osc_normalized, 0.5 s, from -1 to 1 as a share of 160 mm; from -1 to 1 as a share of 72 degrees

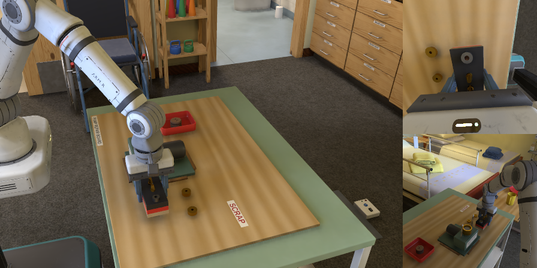R 455 -370 56, -1 0 -100, -100 -4 1, 54. Base. Camera 367 -1162 746, 23 81 -54, 96 -27 0

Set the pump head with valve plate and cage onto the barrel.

[0.004, -0.003, 0.381, 0.000, 0.000, 0.000, 0.20, 0.000, 0.000, 0.000]
